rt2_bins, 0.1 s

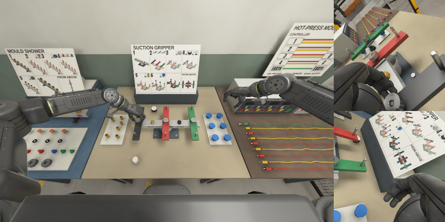R 509 -328 221, 0 0 -100, 77 64 0, 40, tips 13 13 105, 20 65 106, 5 65 105, -9 34 55, -18 33 50. L 472 161 119, -1 0 -100, 2 100 0, 22, tips 16 -21 104, 20 -56 105, 5 -56 106, -9 -35 47, -18 -35 43. Base. Head 0 52. Camera 128 -1 648, 61 0 -79, 0 -100 0

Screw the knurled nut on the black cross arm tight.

0 128 128 128 128 128 128 129 128 128 128 128 128 128 128 128 128 128 128 128 128 128 128 128 128 128 128 128 128 176 128 129 128 128 126 128 128 127 128 128 128 128 128 128 128 128 128 128 128 128
